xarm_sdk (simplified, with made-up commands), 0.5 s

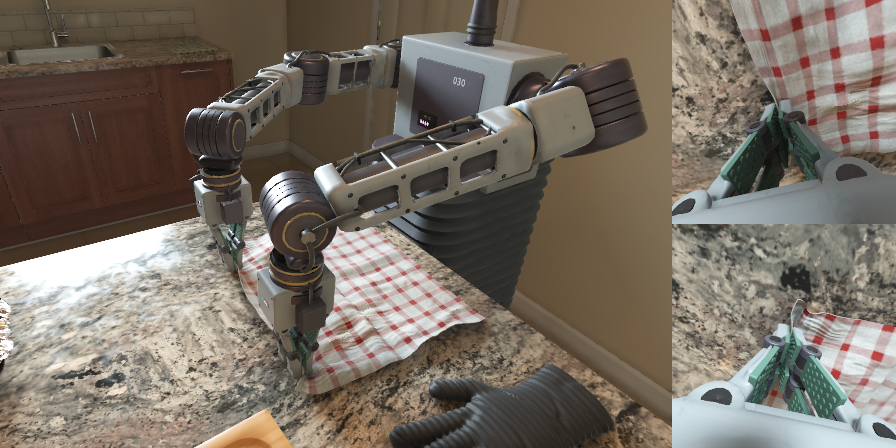R 693 90 18, 0 1 -100, -100 4 0, 2. L 706 358 19, 0 -6 -100, -100 3 0, 3. Camera 910 748 493, -48 -71 -51, -84 54 3
right.set_servo_cartesian([692.8, 90.1, 18.4, 179.8, 0.4, -92.2])
right.set_gripper_position(15)
left.set_servo_cartesian([705.8, 357.9, 19.1, 179.9, -3.2, -91.9])
left.set_gripper_position(23)

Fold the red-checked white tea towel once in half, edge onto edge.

right.set_servo_cartesian([693.5, 89.7, 17.6, 179.9, 0.4, -92.1])
right.set_gripper_position(0)
left.set_servo_cartesian([705.8, 359.1, 17.7, 180.4, -3.4, -91.9])
left.set_gripper_position(0)
